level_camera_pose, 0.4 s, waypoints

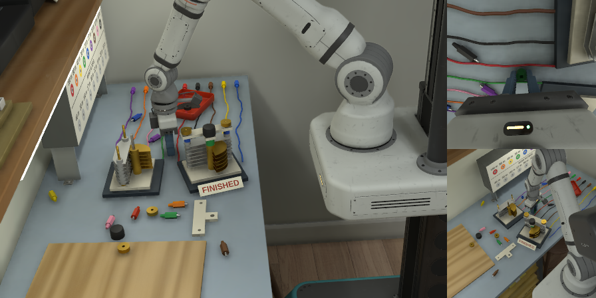R -206 909 1511, 0 100 0, 17 0 -98, 21. Base. Camera 924, -3 52 85, 100 6 0
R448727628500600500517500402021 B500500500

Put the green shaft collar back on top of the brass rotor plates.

R448720627500600500518500402015
